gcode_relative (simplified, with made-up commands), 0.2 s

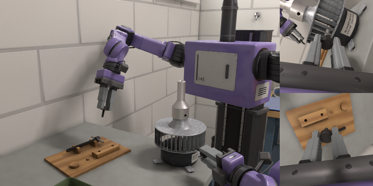R 582 -126 173, 39 19 -90, 92 1 40, 23. L 457 218 84, -25 -97 0, -21 5 -98, 23. Camera 1036 624 440, -61 -75 -24, -77 63 0

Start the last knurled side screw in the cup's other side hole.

T1 G91 G1 X-0.2 Y-0.6 Z23.1 A0.0 B0.0 C0.0 S0.0
T2 G91 G1 X0.6 Y0.6 Z22.6 A0.0 B0.0 C0.0 S0.1
